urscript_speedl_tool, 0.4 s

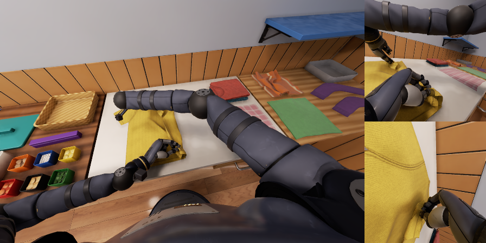R -141 496 471, 69 71 15, -35 15 93, 0, tips 20 47 121, 20 60 126, 6 48 121, -10 43 56, -22 42 51. L -28 501 221, 82 54 18, -1 33 -94, 0, tips 20 -48 121, 26 -60 126, 5 -40 117, -10 -43 56, -22 -42 51. Base. Head -11 53. Camera 1333, 0 80 60, 100 0 0

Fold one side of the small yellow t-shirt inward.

speedl(in_tool([0.014, 0.003, -0.011, -0.01, -0.03, -0.08]), a=5) # right
rq_move(255) # right
set_thumb([0.000, 0.000, 0.000]) # right
set_index([0.000, 0.000, 0.000]) # right
set_middle([0.000, 0.000, 0.000]) # right
set_ring([0.000, 0.000, 0.000]) # right
set_little([0.000, 0.000, 0.000]) # right
speedl(in_tool([-0.017, 0.014, -0.026, 0.03, 0.09, -0.02]), a=5) # left
rq_move(255) # left
set_thumb([0.000, 0.000, 0.000]) # left
set_index([0.000, 0.000, 0.000]) # left
set_middle([0.000, 0.000, 0.000]) # left
set_ring([0.000, 0.000, 0.000]) # left
set_little([0.000, 0.000, 0.000]) # left
set_base([0.000, 0.000, 0.000])
set_head([0.00, 0.00])
